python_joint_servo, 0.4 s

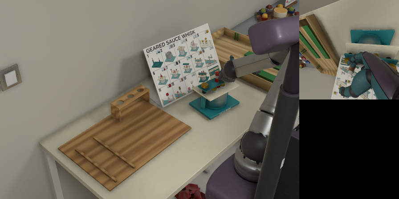R joints 81 45 51 108 55 -34 108, 487 -441 224, 64 -77 -1, 0 1 -100, 66, tips 15 6 124, 24 87 125, 7 87 125, -10 41 66, -22 39 59. Torso joints 720. Base. Camera -365 906 1248, 57 -55 -62, -70 -71 -1
arm.servo_j([1.415, 0.779, 0.897, 1.890, 0.956, -0.596, 1.891])
arm.gripper.move(0.066)
arm.move_thumb(0.015, 0.006, 0.124)
arm.move_index(0.024, 0.087, 0.125)
arm.move_middle(0.007, 0.087, 0.125)
arm.move_ring(-0.010, 0.041, 0.066)
arm.move_little(-0.022, 0.039, 0.059)
torso.move(0.720)
base.move(0.000, 0.000, 0.000)

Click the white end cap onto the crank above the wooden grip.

arm.servo_j([1.453, 0.756, 0.915, 1.945, 0.921, -0.599, 1.929])
arm.move_thumb(0.015, 0.005, 0.124)
arm.move_index(0.024, 0.088, 0.125)
arm.move_little(-0.021, 0.039, 0.059)
